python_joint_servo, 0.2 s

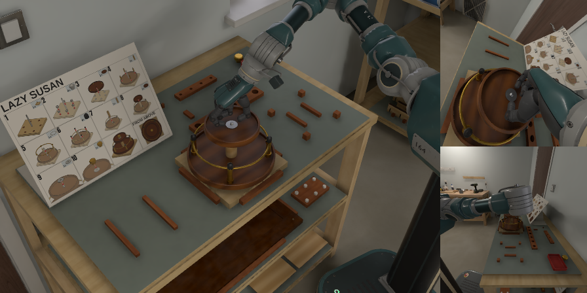R joints 25 107 -27 125 -101 51 -136, 437 -364 172, 0 5 -100, 99 -13 -1, 22, tips 16 21 107, 17 72 108, 6 44 67, -10 42 59, -22 41 54. Torso joints 647. Base. Camera 920 501 1066, -33 -63 -70, -89 46 0
arm.servo_j([0.432, 1.862, -0.464, 2.174, -1.760, 0.882, -2.367])
arm.gripper.move(0.022)
arm.move_thumb(0.016, 0.021, 0.107)
arm.move_index(0.017, 0.072, 0.108)
arm.move_middle(0.006, 0.044, 0.067)
arm.move_ring(-0.010, 0.042, 0.059)
arm.move_little(-0.022, 0.041, 0.054)
torso.move(0.647)
base.move(0.000, 0.000, 0.000)

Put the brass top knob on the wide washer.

arm.gripper.move(0.028)
arm.move_thumb(0.015, 0.018, 0.107)
arm.move_index(0.016, 0.076, 0.108)
arm.move_middle(0.006, 0.044, 0.073)
arm.move_ring(-0.010, 0.040, 0.065)
arm.move_little(-0.022, 0.040, 0.057)
